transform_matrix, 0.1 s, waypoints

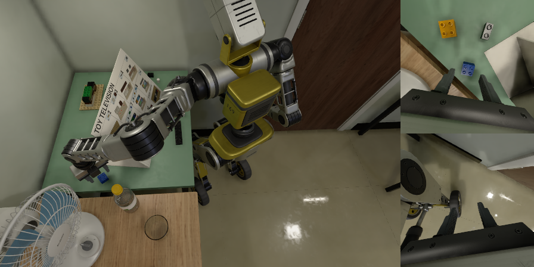R 85 -271 453, 0 0 -100, 18 -98 0, 48. L 34 612 817, 0 0 -100, 17 -99 0, 56. Base. Camera -423 468 1677, 42 -30 -86, -52 -85 4
right matrix: 0.983 0.181 -0.003 0.085 0.181 -0.983 0.001 -0.271 -0.003 -0.002 -1.000 0.453; gripper: 0.048
left matrix: 0.986 0.165 0.001 0.034 0.165 -0.986 -0.005 0.612 0.001 0.005 -1.000 0.817; gripper: 0.056
base: 0.000 0.000 0.000

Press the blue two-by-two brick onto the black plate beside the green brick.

right matrix: 0.983 0.181 0.003 0.085 0.181 -0.983 0.001 -0.271 0.004 0.000 -1.000 0.453
left matrix: 0.986 0.165 0.001 0.033 0.165 -0.986 -0.005 0.614 0.000 0.006 -1.000 0.786
